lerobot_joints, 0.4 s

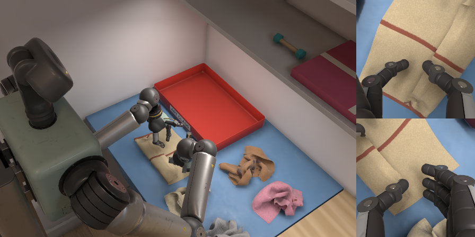R joints 33 17 -43 94 -79 -47 167, 512 12 52, 21 37 -91, 77 -63 -7, 20, tips 0 -20 144, 23 18 147, 0 18 147, -23 18 147. L joints 8 -8 -3 103 25 -104 1, 522 154 46, 12 -24 -96, -92 -38 -2, 20, tips 0 20 145, 23 -101 130, 0 -18 146, -23 -100 132. Torso joints 801. Base. Camera -92 -763 1349, 41 55 -73, 81 -59 1
{"right_j1.pos": 33.4, "right_j2.pos": 17.4, "right_j3.pos": -43.3, "right_j4.pos": 94.4, "right_j5.pos": -78.7, "right_j6.pos": -47.5, "right_j7.pos": 167.3, "right_grip.pos": 16, "right_thumb_x.pos": 0.0, "right_thumb_y.pos": -20.0, "right_thumb_z.pos": 144.4, "right_index_x.pos": 23.0, "right_index_y.pos": 17.8, "right_index_z.pos": 146.8, "right_middle_x.pos": 0.0, "right_middle_y.pos": 18.0, "right_middle_z.pos": 146.6, "right_ring_x.pos": -23.0, "right_ring_y.pos": 18.3, "right_ring_z.pos": 146.8, "left_j1.pos": 8.0, "left_j2.pos": -7.8, "left_j3.pos": -2.8, "left_j4.pos": 102.7, "left_j5.pos": 25.4, "left_j6.pos": -104.4, "left_j7.pos": 1.2, "left_grip.pos": 16, "left_thumb_x.pos": 0.0, "left_thumb_y.pos": 19.7, "left_thumb_z.pos": 145.2, "left_index_x.pos": 23.0, "left_index_y.pos": -101.3, "left_index_z.pos": 130.4, "left_middle_x.pos": 0.0, "left_middle_y.pos": -18.1, "left_middle_z.pos": 146.3, "left_ring_x.pos": -23.0, "left_ring_y.pos": -99.8, "left_ring_z.pos": 131.7, "t1.pos": 800.7, "forward.pos": 0.0, "left.pos": 0.0, "turn_left.pos": 0.0}

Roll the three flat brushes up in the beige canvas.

{"right_j1.pos": 42.0, "right_j2.pos": 22.1, "right_j3.pos": -51.7, "right_j4.pos": 96.8, "right_j5.pos": -78.6, "right_j6.pos": -39.9, "right_j7.pos": 163.8, "right_grip.pos": 16, "right_thumb_x.pos": 0.0, "right_thumb_y.pos": -20.7, "right_thumb_z.pos": 145.0, "right_index_x.pos": 23.0, "right_index_y.pos": 17.9, "right_index_z.pos": 146.8, "right_middle_x.pos": 0.0, "right_middle_y.pos": 18.0, "right_middle_z.pos": 146.1, "right_ring_x.pos": -23.0, "right_ring_y.pos": 18.4, "right_ring_z.pos": 146.8, "left_j1.pos": 10.0, "left_j2.pos": -3.4, "left_j3.pos": -6.4, "left_j4.pos": 104.9, "left_j5.pos": 23.0, "left_j6.pos": -108.2, "left_j7.pos": 1.9, "left_grip.pos": 16, "left_thumb_x.pos": 0.0, "left_thumb_y.pos": 20.2, "left_thumb_z.pos": 145.2, "left_index_x.pos": 23.0, "left_index_y.pos": -103.2, "left_index_z.pos": 128.8, "left_middle_x.pos": 0.0, "left_middle_y.pos": -18.5, "left_middle_z.pos": 146.6, "left_ring_x.pos": -23.0, "left_ring_y.pos": -103.8, "left_ring_z.pos": 127.7, "t1.pos": 800.4, "forward.pos": 0.0, "left.pos": 0.0, "turn_left.pos": 0.0}
